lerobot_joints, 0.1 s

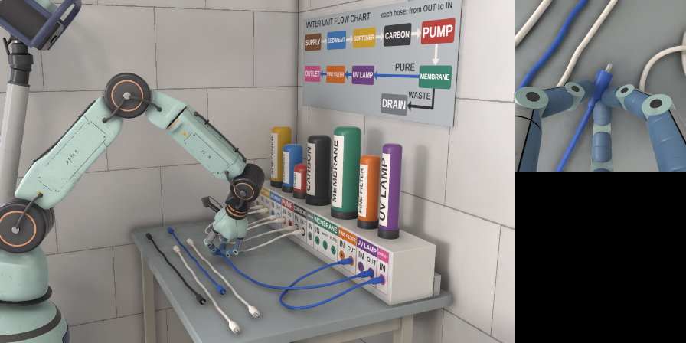R joints 13 24 99 35 66 -40, 444 19 29, -12 52 -85, 99 14 -6, 6, tips 0 -15 145, 3 8 144, -7 6 142. Torso joints 128. Base. Camera 4 -1270 523, 39 90 -20, 92 -39 0
{"j1.pos": 12.9, "j2.pos": 23.7, "j3.pos": 99.0, "j4.pos": 34.6, "j5.pos": 65.7, "j6.pos": -40.1, "grip.pos": 4, "thumb_x.pos": 0.0, "thumb_y.pos": -14.8, "thumb_z.pos": 145.4, "index_x.pos": 3.1, "index_y.pos": 8.0, "index_z.pos": 143.9, "middle_x.pos": -6.6, "middle_y.pos": 6.5, "middle_z.pos": 141.9, "t1.pos": 127.8, "forward.pos": 0.0, "left.pos": 0.0, "turn_left.pos": 0.0}

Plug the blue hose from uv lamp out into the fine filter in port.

{"j1.pos": 15.6, "j2.pos": 19.9, "j3.pos": 99.0, "j4.pos": 36.6, "j5.pos": 66.1, "j6.pos": -31.0, "grip.pos": 18, "thumb_x.pos": 0.0, "thumb_y.pos": 12.2, "thumb_z.pos": 128.4, "index_x.pos": -22.4, "index_y.pos": -13.0, "index_z.pos": 117.9, "middle_x.pos": 15.9, "middle_y.pos": -9.5, "middle_z.pos": 121.9, "t1.pos": 128.0, "forward.pos": -0.2, "left.pos": 0.0, "turn_left.pos": 0.0}
